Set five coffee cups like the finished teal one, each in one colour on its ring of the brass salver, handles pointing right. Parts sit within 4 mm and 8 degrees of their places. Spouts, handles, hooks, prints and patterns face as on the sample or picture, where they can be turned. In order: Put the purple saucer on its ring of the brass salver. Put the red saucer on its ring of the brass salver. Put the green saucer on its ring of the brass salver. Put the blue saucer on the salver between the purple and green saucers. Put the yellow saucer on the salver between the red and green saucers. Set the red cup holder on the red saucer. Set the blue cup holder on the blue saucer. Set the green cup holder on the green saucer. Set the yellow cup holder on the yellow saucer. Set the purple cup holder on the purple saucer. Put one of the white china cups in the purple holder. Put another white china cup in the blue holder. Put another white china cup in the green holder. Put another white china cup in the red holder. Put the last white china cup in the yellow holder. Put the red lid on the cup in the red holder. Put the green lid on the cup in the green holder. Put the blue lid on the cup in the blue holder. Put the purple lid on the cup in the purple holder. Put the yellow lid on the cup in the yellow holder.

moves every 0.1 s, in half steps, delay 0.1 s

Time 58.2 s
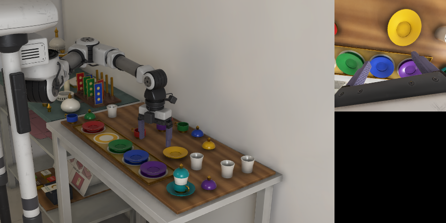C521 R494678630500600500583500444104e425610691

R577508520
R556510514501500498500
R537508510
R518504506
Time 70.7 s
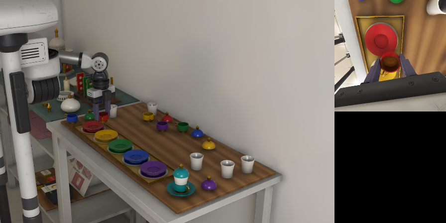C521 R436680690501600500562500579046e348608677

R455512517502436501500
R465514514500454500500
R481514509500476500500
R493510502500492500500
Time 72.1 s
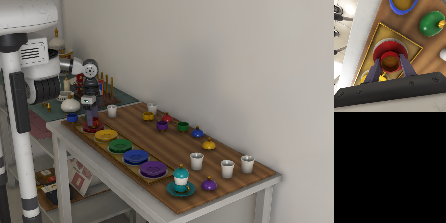C521 R426688693500600500522500597046e340610671

hold
hold
hold
hold
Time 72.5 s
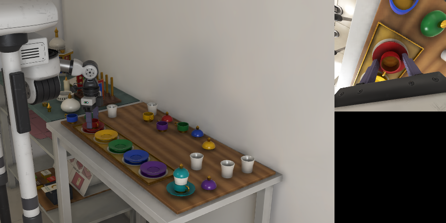C521 R426689693500600500522500597061e340611671

hold
R500486500
R500470500
R498460503
R491460508500506500500e488486489
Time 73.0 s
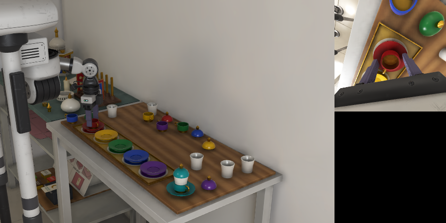C521 R426686693500600500522500597061e340609671

R472470521500524500500
R452482534500542500500
R438490546500558500500
R433496550500568500500
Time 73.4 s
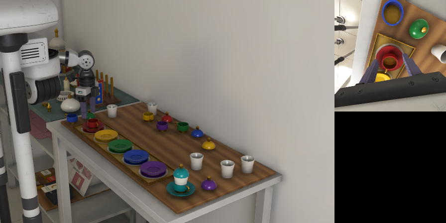C521 R420679698500600500539500592061e336606667

R433502550500570500500
R438506546500564500500
R451508536500548500500
R467508525500530500500
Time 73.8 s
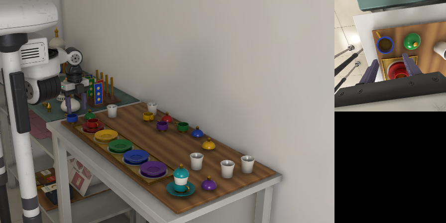C521 R406679708501600500578500563061e330607660

R483504513
R495502504502504501500
hold
hold
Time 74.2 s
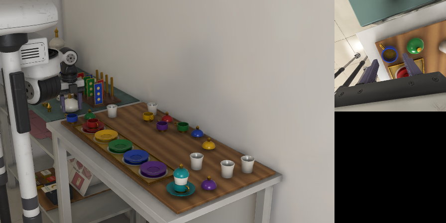C521 R402680712500600500586500552061e329608659

R500518500
R500536500
R500544500
R500542500
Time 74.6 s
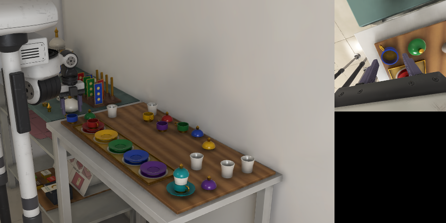C521 R401684712500600500586500551061e329610659

R500530500
R500516500
hold
hold
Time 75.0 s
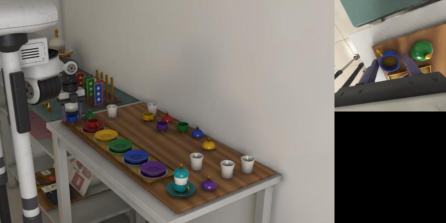C521 R401691712500600500586500552061e329613660

R500500500500500500479
hold
hold
hold
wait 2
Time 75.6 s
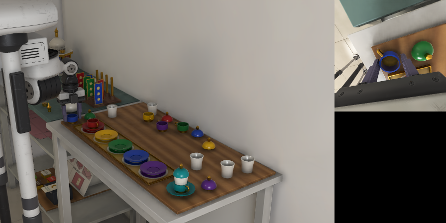C521 R401691712500600500586500552047e329613660

hold
R500500500500500500493
hold
R500500500500500500504
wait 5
R501484498e498500496
R504468495500498500500
R515450484500488500500
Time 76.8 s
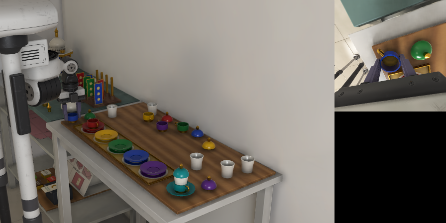C521 R402689711500600500586500552046e329613660

R528436469500476500500
R544444448497462500500
R557456433497448500500
R566470424500436500500e516478519
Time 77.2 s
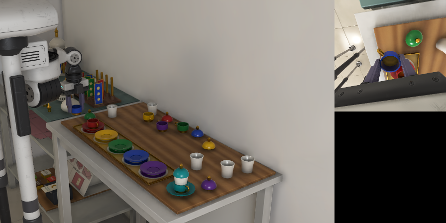C521 R409677703500600500572500569046e330607659

R568480421500430500500
R567490423500426500500
R565496426498426499500
R564496428498426499500
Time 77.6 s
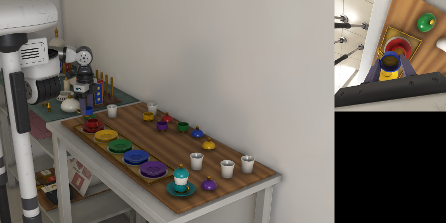C521 R424673686500600500527500596046e335602665

R561498428500424500500
R560500430500424500500
R560500430500426500500
R560500430500426500500
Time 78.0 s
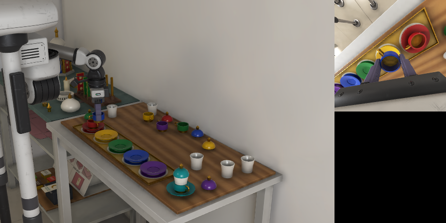C521 R437673671500600500472500596046e346598674

R560500432500424500500
R561500431498424499500
R562500429498424499500
R564504428500424500500e610490536
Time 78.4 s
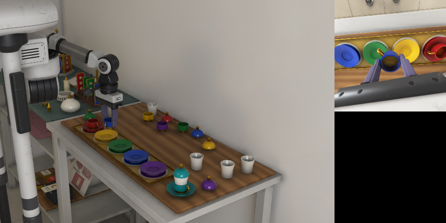C521 R450673655500600500426500567046e364594683

R563508425500426500500e623494529
R567512423500428500500e631496522
R567518423500430500500
R562526429500438500500
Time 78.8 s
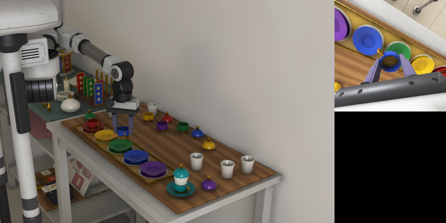C521 R465675638500600500402500519046e391591690

R554530440501450498500
R539530454500466497500
R524526471498478499500
R511516488
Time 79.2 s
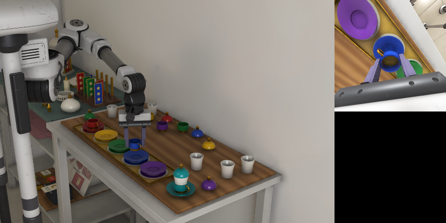C521 R475682627500600500401500486046e415593690

R504508498
R500504500
hold
hold
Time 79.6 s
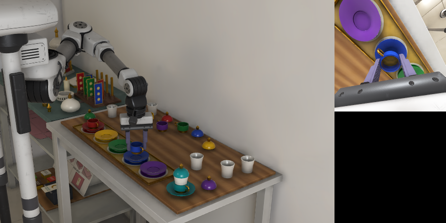C521 R476684626500600499401500484046e418595690

hold
R498508499
R497518498
R497522498
R498520499
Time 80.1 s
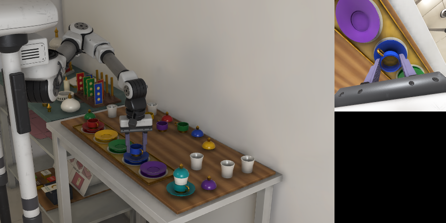C521 R475686625500600500401500484046e419596690

R500514500
R500508500500500500515
R500504500
hold
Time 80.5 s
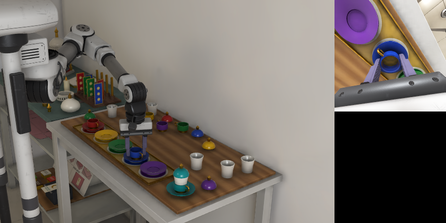C521 R475689625500600500401500484046e420598690

hold
hold
hold
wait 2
R500486500
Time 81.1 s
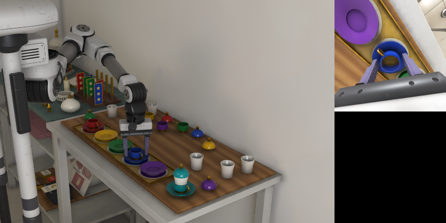C521 R475689625500600500401500484061e420598690

R500472500
R504462505
R509458514
R524464535
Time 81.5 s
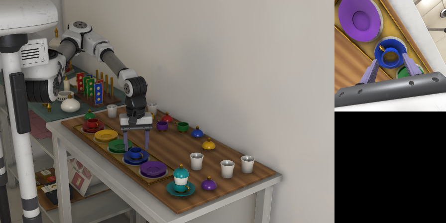C521 R476683626500600500401500484061e418595690

R538474556500498500500
R548482573502496501500
R557488582502496501500
R559494586500496500500
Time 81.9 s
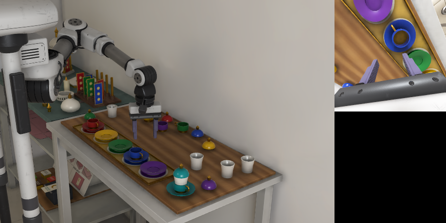C521 R484677639500600500402500482061e414593690

R557498584500494500500e500520507
R559500586501494498500
R560500584501494498500
R559500586
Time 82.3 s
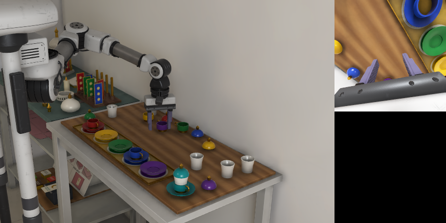C521 R497676658500600500402500478061e415596691

R557502584500496500500
R559506586500494500500
R558508583501494498500
R553512576
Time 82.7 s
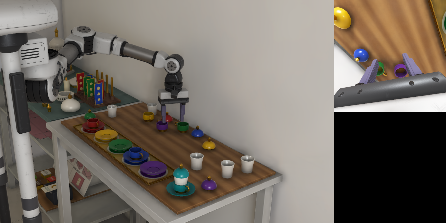C521 R510677676499600499403499474061e421600690

R546514566501498498500
R536512549501498498500
R523510532
R511506516
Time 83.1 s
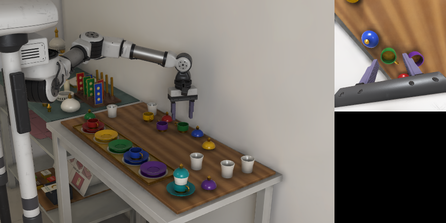C521 R519680689500600499404500473061e429605689

hold
hold
hold
R500518497
R500538497
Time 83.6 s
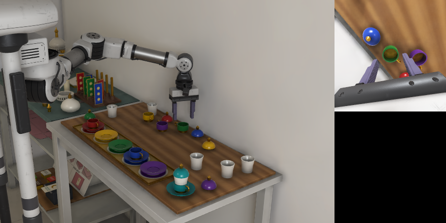C521 R519680690500600500404500473061e430605688

R500546497
R501542498
R500530500
R500516500
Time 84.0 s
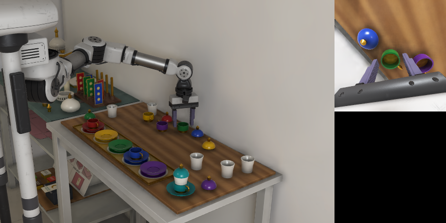C521 R519689690500600500404500473061e431610689

hold
R500502500
R500500500500498500479
hold
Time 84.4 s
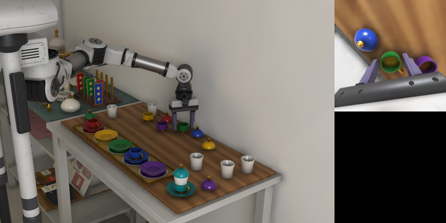C521 R519691690500600500404500473061e431611689

hold
hold
hold
hold
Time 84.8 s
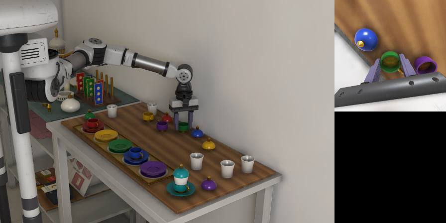C521 R519691690500600500404500472046e431611689

hold
R500500500500500500493
R500500500500500500504
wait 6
R500484500
R497468498500504500500
R483450490502520501500
R468444479500540500500
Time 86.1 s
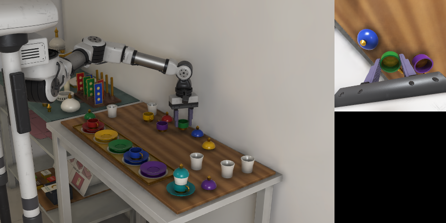C521 R519687689500600500403500475046e430609689

R457452471500558500500
R451470466499570502500
R451482466499574502500
R452488467499576502500
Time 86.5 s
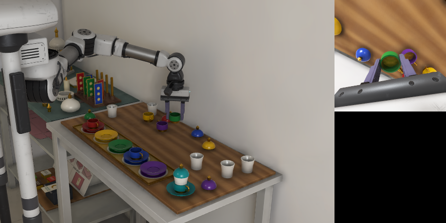C521 R509678683500600500402500520046e421602690

R455490470499576502500
R457494471500576500500e460506507
R457496471498574499500
R459498472497574500500
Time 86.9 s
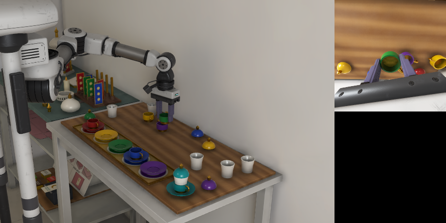C521 R499676676500600501429500570046e412602692

R459498472499576502500
R461500471500576500500
R461500471500576500500
R460500473500576500500
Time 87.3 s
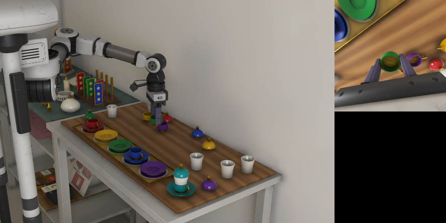C521 R491676670500600500478500597046e405602693

R460500473499576502500
R459500472499576502500
R459502472500574500500
R459502472500574500500
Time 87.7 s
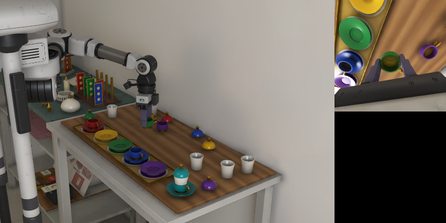C521 R482676664500600500534500594046e398603693

R459504472499576502500
R457506471499576502500
R454508468500576500500
R452510467498576499500
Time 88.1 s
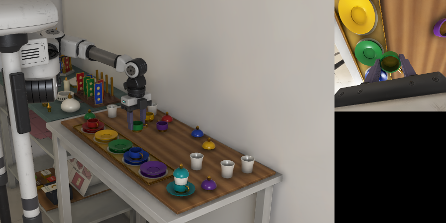C521 R473677658500600500579500561046e391603693

R451516466499574502500
R452522464499570502500
R460524470500556500500
R470524480500538500500
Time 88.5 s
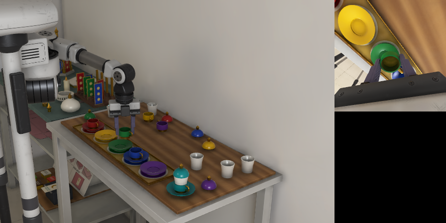C521 R462681650500600500599500512046e384605692

R483516490500520500500
R495510496
hold
hold
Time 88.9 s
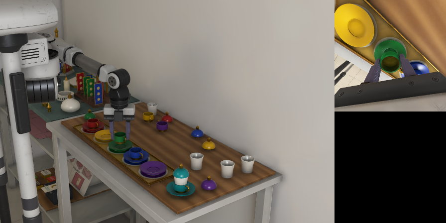C521 R459684648500600500600500499046e382607692

hold
R499508502e500512500
R497518500
R498522499
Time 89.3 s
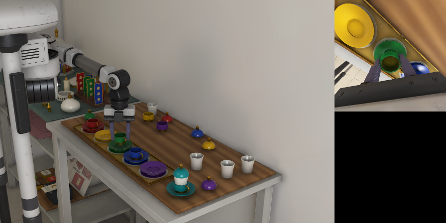C521 R459685648500600500600500499046e382608692

R500518500
R500512500
R500508500500500500516
hold
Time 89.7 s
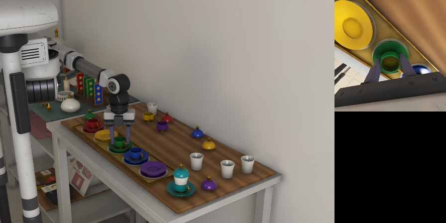C521 R459689648500600500600500499046e382610692

hold
hold
hold
hold
R500484500
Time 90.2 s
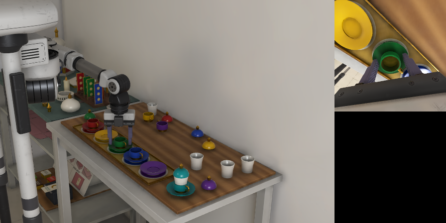C521 R459689648500600500600500499062e382610692

R502468501
R502454507
R505450516
R516456546
